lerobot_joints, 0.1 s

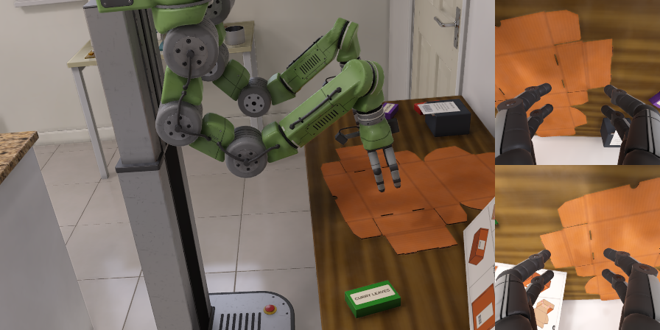R joints -6 -18 58 85 119 148 35, 486 -162 153, 22 1 -98, -1 100 0, 80, tips 18 -48 147, 18 48 147, -18 48 147, -18 -47 147. L joints -3 -11 43 97 108 162 21, 477 174 150, 21 -1 -98, -1 100 -1, 79, tips 18 48 146, 18 -48 147, -18 -48 147, -18 48 147. Torso joints 731. Base. Camera 295 -1319 849, -10 87 -49, 99 6 -11
{"right_j1.pos": -5.7, "right_j2.pos": -17.9, "right_j3.pos": 58.4, "right_j4.pos": 84.5, "right_j5.pos": 118.9, "right_j6.pos": 147.9, "right_j7.pos": 34.5, "right_grip.pos": 63, "right_thumb_x.pos": 18.4, "right_thumb_y.pos": -48.1, "right_thumb_z.pos": 147.0, "right_index_x.pos": 18.4, "right_index_y.pos": 47.7, "right_index_z.pos": 146.9, "right_middle_x.pos": -18.4, "right_middle_y.pos": 47.7, "right_middle_z.pos": 146.9, "right_ring_x.pos": -18.4, "right_ring_y.pos": -47.5, "right_ring_z.pos": 146.9, "left_j1.pos": -3.3, "left_j2.pos": -10.8, "left_j3.pos": 42.9, "left_j4.pos": 97.5, "left_j5.pos": 107.5, "left_j6.pos": 161.8, "left_j7.pos": 21.3, "left_grip.pos": 63, "left_thumb_x.pos": 18.4, "left_thumb_y.pos": 47.6, "left_thumb_z.pos": 146.3, "left_index_x.pos": 18.4, "left_index_y.pos": -47.8, "left_index_z.pos": 146.9, "left_middle_x.pos": -18.4, "left_middle_y.pos": -47.8, "left_middle_z.pos": 147.0, "left_ring_x.pos": -18.4, "left_ring_y.pos": 47.8, "left_ring_z.pos": 146.9, "t1.pos": 731.4, "forward.pos": 0.0, "left.pos": 0.0, "turn_left.pos": 0.0}

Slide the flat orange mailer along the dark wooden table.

{"right_j1.pos": -6.8, "right_j2.pos": -7.8, "right_j3.pos": 55.4, "right_j4.pos": 73.8, "right_j5.pos": 127.6, "right_j6.pos": 137.7, "right_j7.pos": 42.5, "right_grip.pos": 64, "right_thumb_x.pos": 18.4, "right_thumb_y.pos": -47.9, "right_thumb_z.pos": 147.0, "right_index_x.pos": 18.4, "right_index_y.pos": 48.8, "right_index_z.pos": 146.8, "right_middle_x.pos": -18.4, "right_middle_y.pos": 48.8, "right_middle_z.pos": 146.8, "right_ring_x.pos": -18.4, "right_ring_y.pos": -48.6, "right_ring_z.pos": 146.8, "left_j1.pos": -1.0, "left_j2.pos": -5.0, "left_j3.pos": 39.5, "left_j4.pos": 91.7, "left_j5.pos": 118.3, "left_j6.pos": 151.1, "left_j7.pos": 30.7, "left_grip.pos": 63, "left_thumb_x.pos": 18.4, "left_thumb_y.pos": 47.6, "left_thumb_z.pos": 146.3, "left_index_x.pos": 18.4, "left_index_y.pos": -48.7, "left_index_z.pos": 146.9, "left_middle_x.pos": -18.4, "left_middle_y.pos": -48.7, "left_middle_z.pos": 146.9, "left_ring_x.pos": -18.4, "left_ring_y.pos": 48.7, "left_ring_z.pos": 146.9, "t1.pos": 729.9, "forward.pos": -0.2, "left.pos": -0.2, "turn_left.pos": 0.0}
